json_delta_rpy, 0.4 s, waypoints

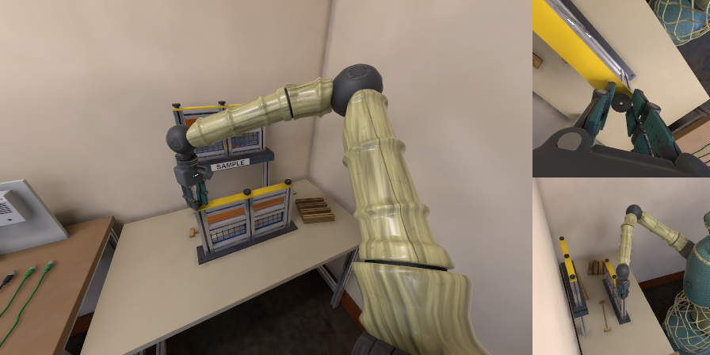R 698 -97 281, 0 0 -100, -40 91 0, 29. Base. Head -31 30. Camera 127 -47 679, 74 -44 -50, -51 -86 0

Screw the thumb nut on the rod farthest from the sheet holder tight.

{"arm": {"position": {"x": -0.2, "y": 0.9, "z": 0.8}, "rotation": {"roll": -0.4, "pitch": 0.0, "yaw": -50.0}, "grip": 0.18}}
